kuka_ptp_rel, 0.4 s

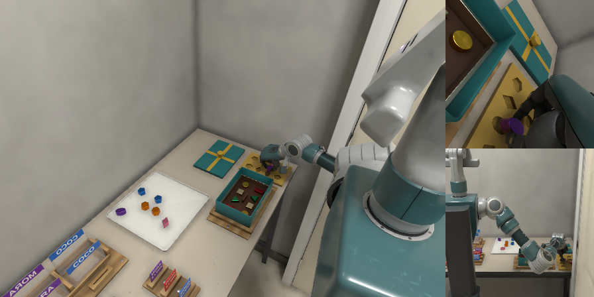R joints -33 36 40 98 44 -49 -24, 306 -588 847, -3 -31 -95, 99 -11 0, 8, tips 15 30 125, 15 61 126, 6 44 65, -10 42 59, -22 41 53. Torso joints 787. Base. Camera 170 287 1628, 29 -72 -63, -92 -40 4

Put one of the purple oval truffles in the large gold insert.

PTP_REL {A1 -0.08, A2 -0.17, A3 -0.04, A4 0.02, A5 -0.07, A6 0.16, A7 -0.05}
GRIP(0.0)
